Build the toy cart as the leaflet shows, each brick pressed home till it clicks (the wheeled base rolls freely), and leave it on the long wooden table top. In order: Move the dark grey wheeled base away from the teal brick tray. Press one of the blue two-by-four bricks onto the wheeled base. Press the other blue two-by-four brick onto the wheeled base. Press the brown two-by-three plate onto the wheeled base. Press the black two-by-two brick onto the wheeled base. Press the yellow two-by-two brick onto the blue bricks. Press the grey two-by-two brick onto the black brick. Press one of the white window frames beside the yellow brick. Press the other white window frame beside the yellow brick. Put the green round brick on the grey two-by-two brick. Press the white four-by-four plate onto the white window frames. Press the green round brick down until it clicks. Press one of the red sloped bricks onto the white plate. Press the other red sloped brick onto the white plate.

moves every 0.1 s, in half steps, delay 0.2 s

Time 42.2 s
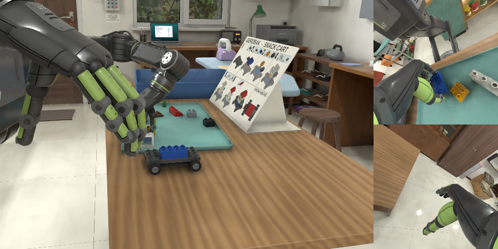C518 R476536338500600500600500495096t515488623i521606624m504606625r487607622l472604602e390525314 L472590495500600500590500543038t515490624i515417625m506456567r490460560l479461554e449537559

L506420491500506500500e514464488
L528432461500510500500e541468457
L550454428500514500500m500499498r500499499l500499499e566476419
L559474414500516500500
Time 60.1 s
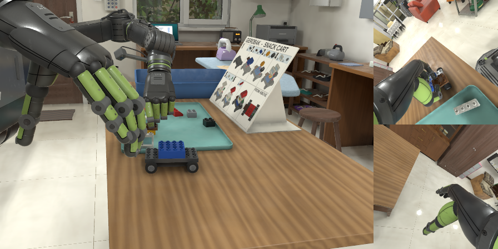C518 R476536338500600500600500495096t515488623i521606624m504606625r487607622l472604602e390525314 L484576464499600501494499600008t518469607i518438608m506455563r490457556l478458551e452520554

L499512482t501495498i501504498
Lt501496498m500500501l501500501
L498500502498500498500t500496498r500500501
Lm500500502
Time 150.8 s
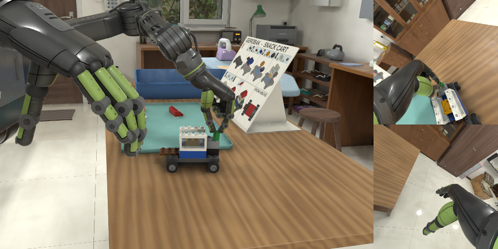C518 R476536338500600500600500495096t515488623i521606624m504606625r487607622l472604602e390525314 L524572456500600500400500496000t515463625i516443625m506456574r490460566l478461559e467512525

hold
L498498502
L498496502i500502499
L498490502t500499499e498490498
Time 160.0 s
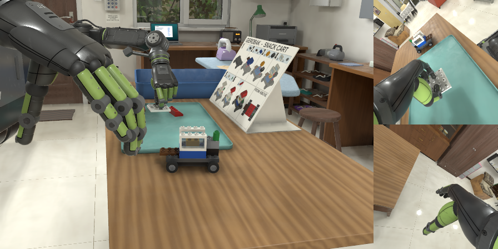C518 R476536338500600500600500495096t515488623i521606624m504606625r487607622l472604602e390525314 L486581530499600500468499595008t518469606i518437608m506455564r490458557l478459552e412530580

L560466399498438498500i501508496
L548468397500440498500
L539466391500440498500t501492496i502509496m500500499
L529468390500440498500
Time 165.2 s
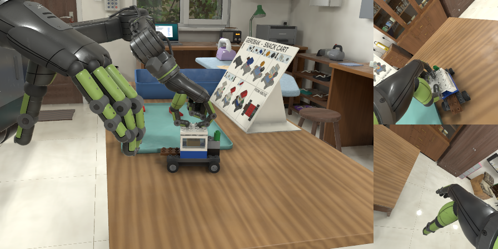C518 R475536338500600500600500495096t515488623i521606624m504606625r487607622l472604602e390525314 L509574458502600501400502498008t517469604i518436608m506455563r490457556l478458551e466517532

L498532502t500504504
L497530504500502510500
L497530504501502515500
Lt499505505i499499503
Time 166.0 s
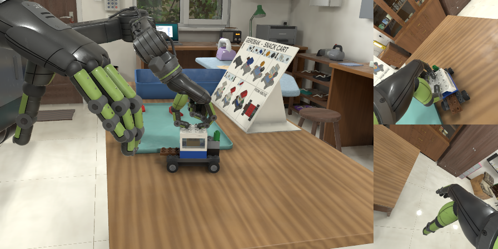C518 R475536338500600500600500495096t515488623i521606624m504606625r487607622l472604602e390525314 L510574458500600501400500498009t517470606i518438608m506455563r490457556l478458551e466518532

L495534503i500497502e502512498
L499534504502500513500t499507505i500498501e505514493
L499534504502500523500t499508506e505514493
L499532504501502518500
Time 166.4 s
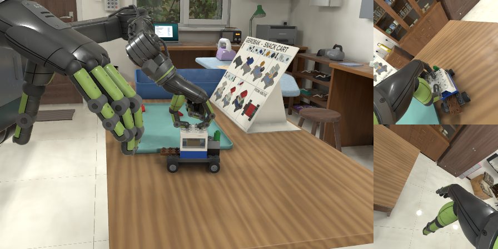C518 R475536338500600500600500495096t515488623i521606624m504606625r487607622l472604602e390525314 L509574458506600501400506498008t517468605i518436609m506455563r490457556l478458551e465517532

L497532504502502509500t499508505
L495534503502502498500i500496503
L493534503501502492500i500495503
L493534503501502494500t499507504i500495503
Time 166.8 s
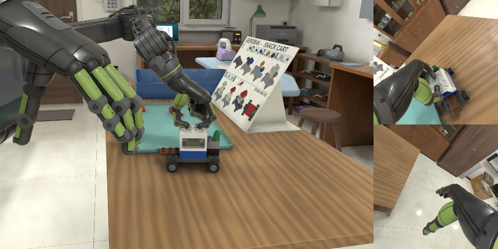C518 R475536338500600500600500495096t515488623i521606624m504606625r487607622l472604602e390525314 L509574458499600501400499498009t517470607i518438608m506455563r490457556l478458551e466517532

Li500495502
L497534504t499508505
Lt499509505i500495502
Lt498509504
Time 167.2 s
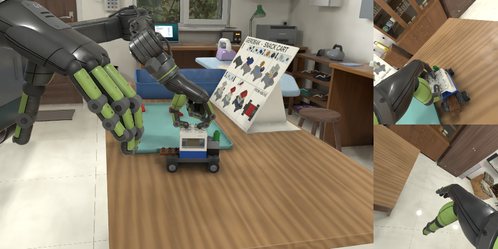C518 R475536338500600500600500495096t515488623i521606624m504606625r487607622l472604602e390525314 L509574458503600500400503498008t517469606i518436609m506455563r490457556l478458551e466517532

hold
L497532504t498509504i500495502
L497522504t500504502i500501499m500501511r500502510l501503508
L497512504501502504500t500500501i500504497m500501509r500502508l501503507
L498506502t500498500i501505497m500500505r500501504l501501504
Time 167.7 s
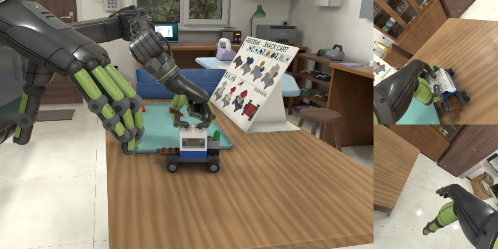C518 R475536338500600500600500495096t515488623i521606624m504606625r487607622l472604602e390525314 L509574458503600500400503498009t517470605i518436609m506455563r490457556l478458551e466517532

L500502502t500499501i501504499m500500499r500500498l500499499
L498498502m500500498
L498498502m500500498r500500498l500500498
L498498502m500500498r500499498
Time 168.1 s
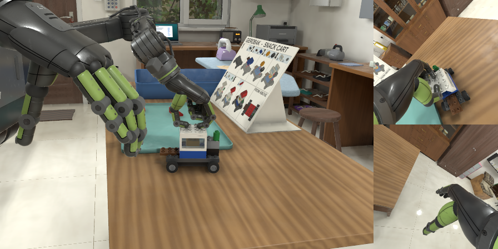C518 R476536338500600500600500495096t515488623i521606624m504606625r487607622l472604602e390525314 L509574458501600501400501499008t518469605i518437608m506456570r490459563l479460557e466517532

L498494502t500501500i500503498m500500498l500500498
L498478502l500500499
L500462502t500499500i500501499m500499500
L500458502t500500501i499496501m500500507r500501503l500501503e494472497
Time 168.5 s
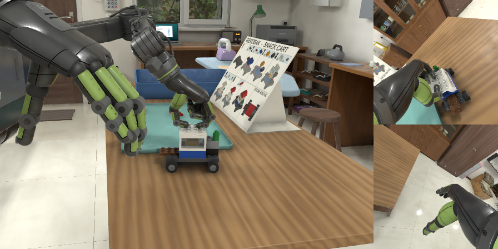C518 R476536338500600500600500495096t515488623i521606624m504606625r487607622l472604602e390525314 L509574458501600501400501499007t518470606i518438608m506456568r490459560l478460555e465517532

L498462502e495472495
L498476502e499488496
Lr500500502l501500502
Lr500500502
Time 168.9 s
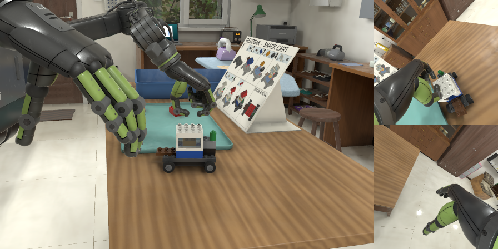C518 R476536338500600500600500495096t515488623i521606624m504606625r487607622l472604602e390525314 L509566458501600501400501499008t518470606i518437608m506457573r490459562l478461556e464512532

Lr500500502l501500502
Lr500500502
Ll500500501
hold
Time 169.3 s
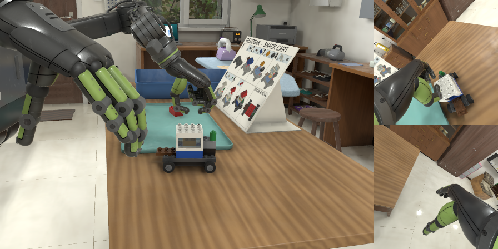C518 R476536338500600500600500495096t515488623i521606624m504606625r487607622l472604602e390525314 L509565458501600501400501499009t518470607i518436608m506457574r490459566l479461559e464512532

hold
Lt500500501i500499502
Lt500506508i498491511
Lt501521517i497476517
Lt500531516i498467513
Lt498533508i500473505
hold
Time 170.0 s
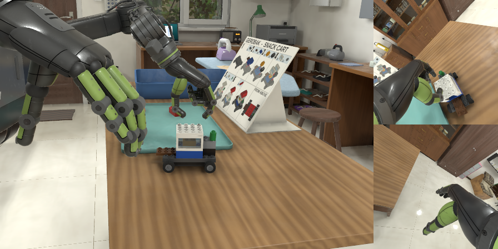C518 R476536338500600500600500495096t515488623i521606624m504606625r487607622l472604602e390525314 L509565458501600501400501499031t518483620i515418623m506456574r490459566l479461559e464512532

Lt498511498i501493498
hold
Li500497499
hold
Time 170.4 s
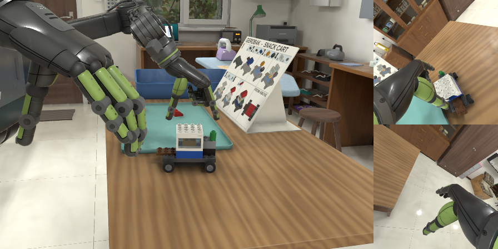C518 R476536338500600500600500495096t515488623i521606624m504606625r487607622l472604602e390525314 L509565458501600501400501499069t516511624i515396624m506456574r490459566l479461559e464512532

hold
hold
L500498502500498502500t500484501i500512502
L502500500
L504502499500498502500t500487500i500515501
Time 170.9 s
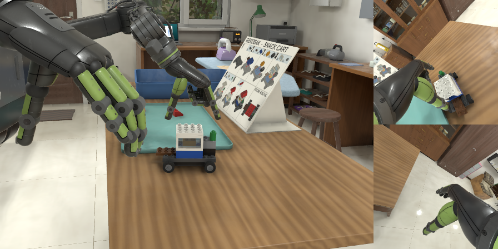C518 R476536338500600500600500495096t515488623i521606624m504606625r487607622l472604602e390525314 L509565458501600501400501499072t515512623i515394624m506456574r490459566l479461559e464512532

L504502499499498504500t500489500i500511500
L504500499t500493500i500511500
L502500498499500504500t500493500i500509500
L502500500499500504500t500495500i500504500
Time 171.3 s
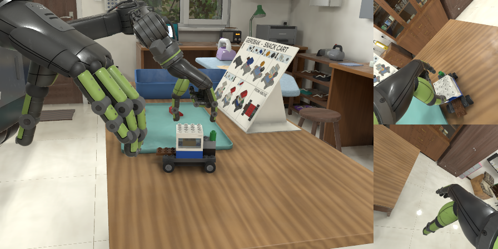C518 R476536338500600500600500495096t515488623i521606624m504606625r487607622l472604602e390525314 L510566458498600501400498497045t515494624i515411626m506456574r490459566l479461559e465512531

L504500501499498504500t499500500
L504502499t500491499i500509499m500500499r500500499l500500499
L502502498500498502500t500498500i500502500m499500500r500501500l501500500
L502500500499500504500t501490499i501510499m500500499r500500499l500500499
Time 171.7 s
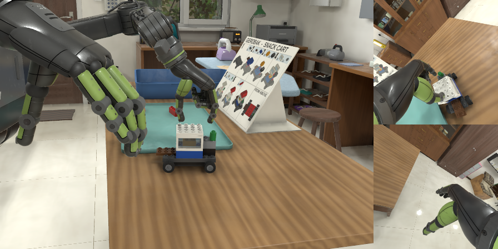C518 R476536338500600500600500495096t515488623i521606624m504606625r487607622l472604602e390525314 L511566457495600501400495497035t515487624i515419626m506456574r490459566l479461559e465512530

L504500501499500504500t500503500i500496500m500500501r500500501l500500501
L504500499500498502500
L502500498500498502500
L502500498499498504500
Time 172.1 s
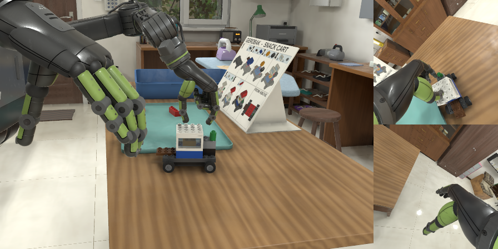C518 R476536338500600500600500495096t515488623i521606624m504606625r487607622l472604602e390525314 L512567456493600500400493496024t516481624i516426625m506456574r490460565l479461559e466513529

L504500501
L502500500
hold
hold
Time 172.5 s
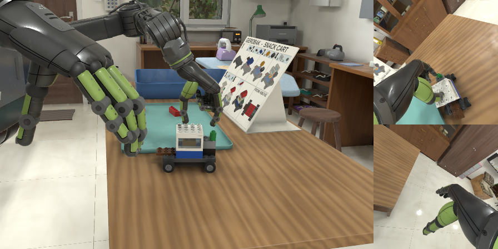C518 R476536338500600500600500495096t515488623i521606624m504606625r487607622l472604602e390525314 L513567456490600500401490495032t515486624i515421625m506456575r490460566l479461560e467513528

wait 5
L497502504
L497506504498502500500
L497506504
L498504502
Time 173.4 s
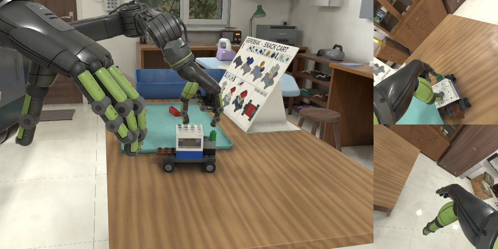C518 R476536338500600500600500495096t515488623i521606624m504606625r487607622l472604602e390525314 L513568456491600500401491495032t515486624i515421625m506456575r490460566l479461560e467514528

L498506502
L498506502
L498504502
L498506502
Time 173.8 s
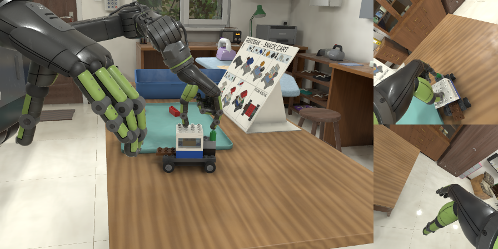C518 R476536338500600500600500495096t515488623i521606624m504606625r487607622l472604602e390525314 L513569456491600499401491495032t515486624i515421625m506456575r490460566l479461560e467515528

L500508502
L500508502
L497510504i499499501
hold
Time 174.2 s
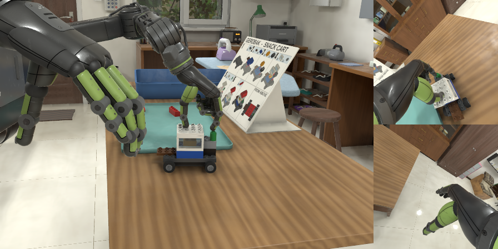C518 R476536338500600500600500495096t515488623i521606624m504606625r487607622l472604602e390525314 L513570456491600499400491495032t515486624i515421625m506456575r490460566l479461560e467515528

hold
hold
hold
hold
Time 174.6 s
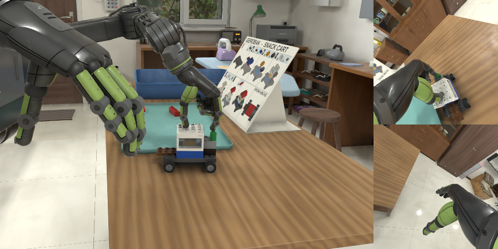C518 R475536338500600500600500495096t515488623i521606624m504606625r487607622l472604602e390525314 L513570455492600499400492496032t515486624i515422626m506456575r490460566l479461560e467515529

Li500498500
hold
Li500497500
hold
hold
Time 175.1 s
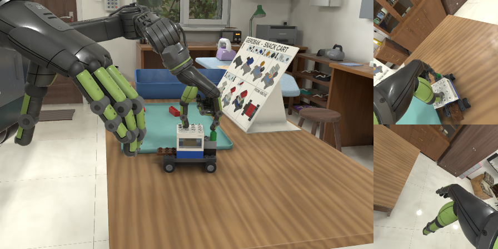C518 R475536338500600500600500495096t515488623i521606624m504606625r487607622l472604602e390525314 L513570455492600499400492496032t515486624i515422625m506456575r490460566l479461560e467515529

hold
hold
L497506504
L497502504
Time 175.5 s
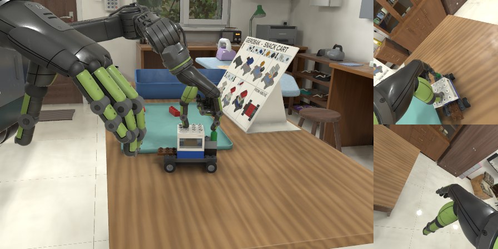C518 R475536338500600500600500495096t515488623i521606624m504606625r487607622l472604602e390525314 L513570456492600499400492496033t515486624i515420625m506456575r490460566l479461560e467515529

hold
hold
L497500504
L497498504i499500500
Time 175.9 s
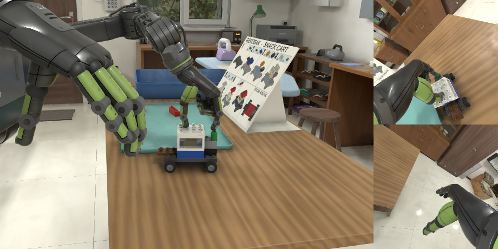C518 R476536338500600500600500495096t515488623i521606624m504606625r487607622l472604602e390525314 L513570456492600499400492496033t515486624i515420625m506456575r490460566l479461560e467515529

hold
L500496502
L498490502
L498482502i500501500
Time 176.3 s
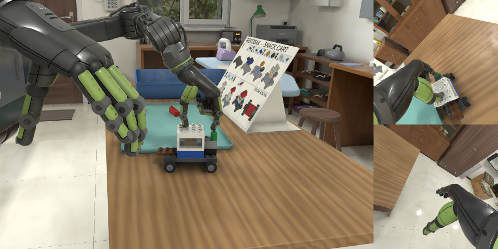C518 R476536338500600500600500495096t515488623i521606624m504606625r487607622l472604602e390525314 L513570456491600499401491496033t515486624i515420625m506456575r490460566l479461560e467515529

L498478502
L498478502i501501500
L498484502
hold
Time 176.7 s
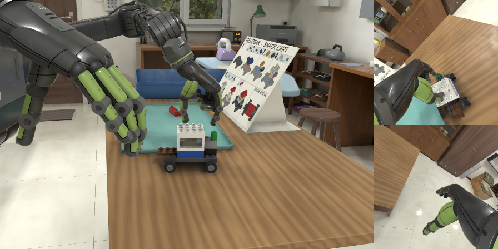C518 R476536338500600500600500495096t515488623i521606624m504606625r487607622l472604602e390525314 L513566456491600499401491495033t515486624i514420625m506456575r490460566l479461560e466514528

hold
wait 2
L487492526500498500500t500509500i500491500
L474486552500496498500e479490545
L463480578500494498500e465484569
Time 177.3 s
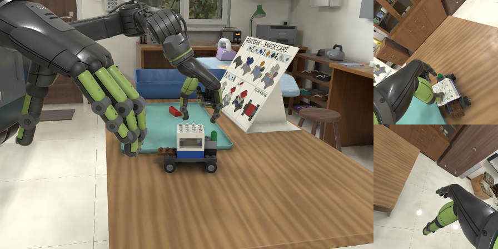C518 R476536338500600500600500495096t515488623i521606624m504606625r487607622l472604602e390525314 L513565456491600499401491495032t515486624i515421625m506456575r490460566l479461560e466513528

L455480597500492498500e452488582
L449486608500492498500
L447498608500492498500
L447506608502490498500
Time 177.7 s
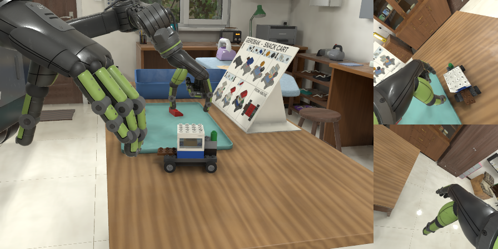C518 R476536338500600500600500495096t515488623i521606624m504606625r487607622l472604602e390525314 L505561475493600499401493490046t515495624i515412625m506456575r490460566l479461560e455511549

L446512612502490498500
L448516610500492500500
L448518610500492500500
L446518610502490498500
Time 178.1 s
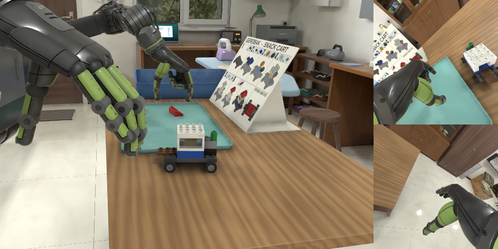C518 R476536338500600500600500495096t515488623i521606624m504606625r487607622l472604602e390525314 L495563496495600499401495484046t515495624i515412625m506456575r490460566l479461560e442515563

L447518608502490498500
L448518610500492498500
L449518608500492498500
L449522608502490498500
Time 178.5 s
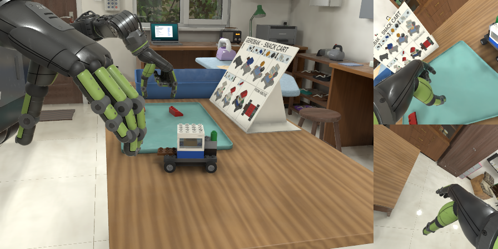C518 R476536338500600500600500495096t515488623i521606624m504606625r487607622l472604602e390525314 L483567520496600499403496477046t515495624i515412625m506456575r490460566l479461560e417524578

L451522607502490498500e369546502
L452524603500492498500e378548489
L455526597500492498500e390540481
L459526588502492498500e411528477
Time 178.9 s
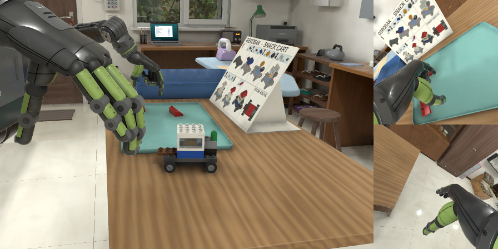C518 R475536338500600500600500495096t515488623i521606624m504606625r487607622l472604602e390525314 L472572544498600500404498471046t515495624i515412625m506456575r490460566l479461560e388534582

L465524575502494498500e431520477
L474522562e445514481
L480520549500498500500e462510485
L485518534
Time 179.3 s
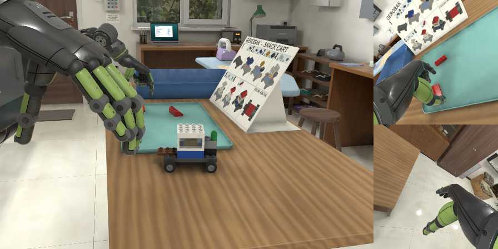C518 R475536338500600500600500495096t515488623i521606624m504606625r487607622l472604602e390525314 L463577563500600500406499466046t515495624i515412625m506456575r490460566l479461560e368541577

L490514522
L496508511
hold
L502500500
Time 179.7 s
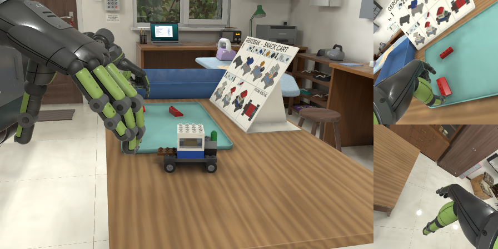C518 R475536338500600500600500495096t515488623i521606624m504606625r487607622l472604602e390525314 L459581572500600500406499465046t515495624i515412625m506456575r490460566l479461560e361542574

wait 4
L502498498
L505500497
hold
hold
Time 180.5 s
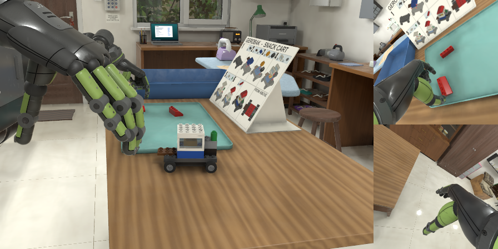C518 R475536338500600500600500495096t515488623i521606624m504606625r487607622l472604602e390525314 L459582572500600500406500465046t515495624i515412625m506456575r490460566l479461560e361542574

L502498500
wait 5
L502516500
L500532500
L500538500500498500500
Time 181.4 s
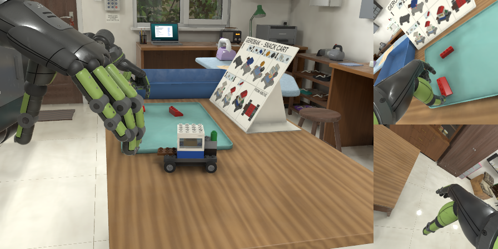C518 R475536338500600500600500495096t515488623i521606624m504606625r487607622l472604602e390525314 L459582572500600500406499465046t515495624i515412625m506456575r490460566l479461560e362542574

L500536500
L502528500e500510498
L502520500e500510498
Le498500500
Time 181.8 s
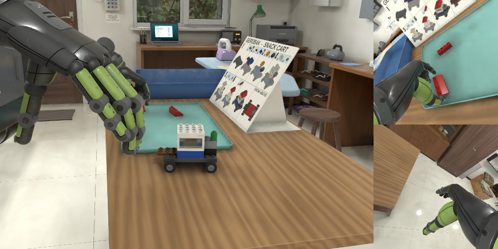C518 R475536338500600500600500495096t515488623i521606624m504606625r487607622l472604602e390525314 L459589572500600500407499464046t515495624i515412625m506456575r490460566l479461560e361542574

L500502500
hold
hold
Lt500493500i500505500
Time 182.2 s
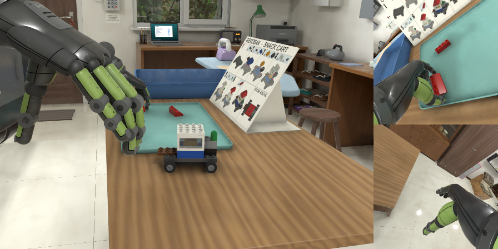C518 R475536338500600500600500495096t515488623i521606624m504606625r487607622l472604602e390525314 L459592572500600500407500464046t515495624i515412625m506456575r490460566l479461560e361543574

hold
Li500505500
Lt500498500i500502500
Lt500493500i500508500m500500498r500500498l500500499
Lt501487499i501513499m500500497r500500497l501500497
Lt501485499i501515499m500500497
Lt501484499i501515499m500500497r500500497l501499497
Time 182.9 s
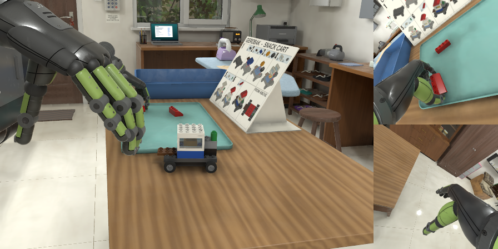C518 R475536338500600500600500495096t515488623i521606624m504606625r487607622l472604602e390525314 L459592572500600500407500464040t515491624i515415625m506456574r490460566l479461560e361543574

Li501515499m500500497r500500497l501500497
Lm500500497r500500497l500500498
Lm500500497r500500497l500500498
L502488500500504500500
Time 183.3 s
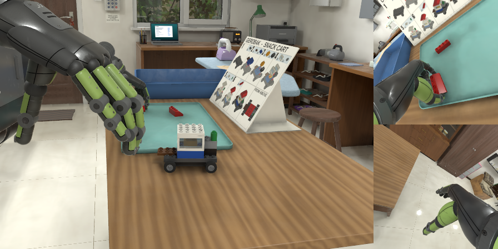C518 R475536338500600500600500495096t515488623i521606624m504606625r487607622l472604602e390525314 L459592572500600500407500464038t515490624i515416625m506456569r490460561l479461555e361543574

L504468499500508500500m500500497r500499497l500499498
L520456481500518500500
L547454454500534500500m500500497l500499498
L572460430500546500500r499499498e584484530
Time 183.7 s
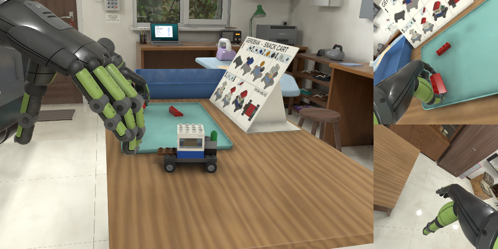C518 R475536338500600500600500495096t515488623i521606624m504606625r487607622l472604602e390525314 L460588571500600500405500469038t515490624i515416625m506456566r491459558l479460553e361542574

L587468417500554500500e600480531
L591470407500558500500m500499499r499499499l500499499
L585470406500556500500
L580470401500556500500
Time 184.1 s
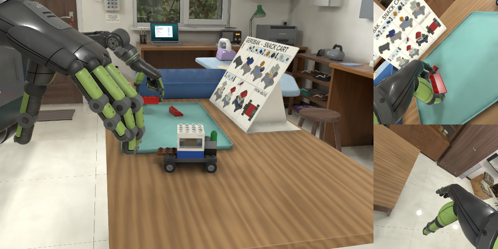C518 R475536338500600500600500495096t515488623i521606624m504606625r487607622l472604602e390525314 L476579555500600500400500505038t515490624i515416625m506456564r490458556l478459552e377538580

L572470398500556500500
L565468392498556498500
L556468388498556498500
L546468385500556498500
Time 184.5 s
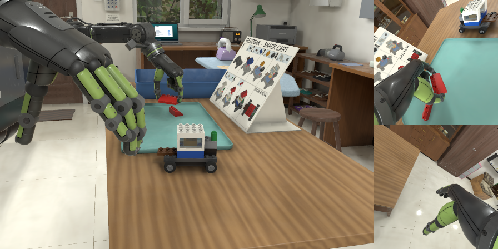C518 R475536338500600500600500495096t515488623i521606624m504606625r487607622l472604602e390525314 L493573533499600500412499547039t515490624i515416625m506455563r490458556l478458551e403529581

L539468379500556498500e606462455
L529470379498554500500e600466448
L519468377498554500500e592476442
L509472376498556500500e590482434
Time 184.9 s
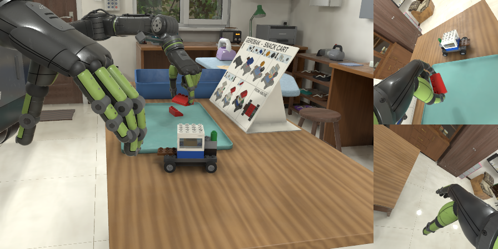C518 R476536338500600500600500495096t515488623i521606624m504606625r487607622l472604602e390525314 L504565503500600500444499583039t515490624i515416625m506455563r490458556l478458551e433520571

L503478378500554498500e585486427
L499488388500550498500e575492425
L497500400498544500500
L496510416498532500500
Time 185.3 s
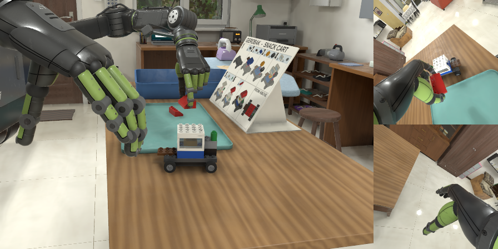C518 R476536338500600500600500495096t515488623i521606624m504606625r487607622l472604602e390525314 L505561479500600501477499597039t515490624i515416625m506455563r490458556l478458551e448517559

L495512432498516500500
L493514450
L494512466
L496510479e509494483
